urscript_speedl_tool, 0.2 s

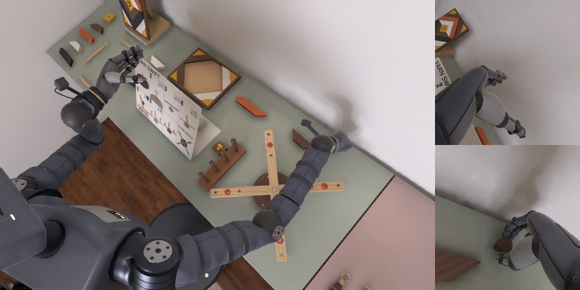R 290 979 347, 0 100 0, 86 0 51, 31, tips 15 23 125, 24 69 125, 6 69 125, -10 40 66, -22 39 60. L -315 523 465, 96 9 26, 27 -3 -96, 96, tips 15 12 123, 21 -106 124, 4 -106 125, -13 -107 122, -28 -104 102. Base. Camera 1014, -16 92 36, 99 17 0

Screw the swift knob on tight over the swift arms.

speedl(in_tool([0.000, 0.000, 0.000, 0.00, 0.00, 0.00]), a=5) # right
rq_move(213) # right
set_thumb([0.000, 0.004, 0.001]) # right
set_index([0.001, 0.006, 0.001]) # right
set_middle([0.000, 0.006, 0.001]) # right
set_ring([0.000, 0.000, 0.000]) # right
set_little([0.000, 0.000, 0.000]) # right
speedl(in_tool([0.000, 0.000, 0.000, 0.00, 0.00, 0.00]), a=5) # left
rq_move(0) # left
set_thumb([0.000, 0.000, 0.000]) # left
set_index([0.000, 0.000, 0.000]) # left
set_middle([0.000, 0.000, 0.000]) # left
set_ring([0.000, 0.000, 0.000]) # left
set_little([0.000, 0.000, 0.000]) # left
set_base([0.000, 0.000, 0.00])
